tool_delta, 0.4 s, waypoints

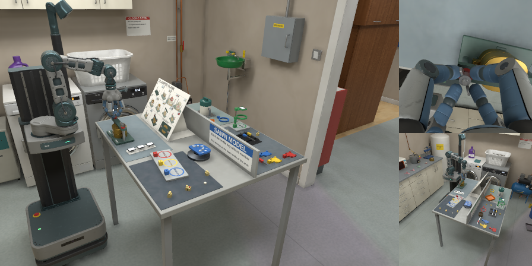R -498 663 1598, 0 100 0, -2 0 -100, 25, tips 0 -23 158, 23 0 155, 0 22 158, -21 0 157. Base. Camera 1667, 1 44 90, 100 -3 0

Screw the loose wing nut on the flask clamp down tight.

R500500489500500501513t500494500i505500502m500506500r494500500
